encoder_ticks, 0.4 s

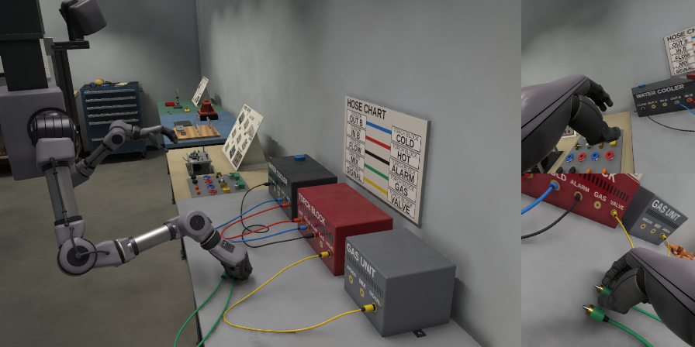R joints -7 30 105 7 -65 53, 464 -462 15, 11 10 -99, 78 -62 3, 19, tips 15 29 124, 22 63 125, 5 62 125, -11 40 67, -27 37 59. L joints -5 22 140 18 -55 30, 492 260 259, 58 -35 -73, -81 -12 -58, 41, tips 15 -19 124, 23 -75 125, 5 -74 125, -13 -75 122, -34 -75 109. Torso joints 505. Base. Camera 16 -1518 726, 43 84 -32, 88 -46 -3
1973,2394,3245,2126,1313,2650,19,15,29,124,22,63,125,5,62,125,-11,40,67,-27,37,59,1991,2295,3641,2250,1421,2388,41,15,-19,124,23,-75,125,5,-74,125,-13,-75,122,-34,-75,109,505,0,0,2048

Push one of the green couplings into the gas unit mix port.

1969,2390,3241,2123,1318,2651,0,15,32,125,22,61,124,5,58,126,-11,39,66,-27,37,58,1989,2301,3642,2250,1422,2393,41,15,-19,124,23,-74,126,5,-75,126,-14,-75,122,-34,-75,109,504,0,0,2048
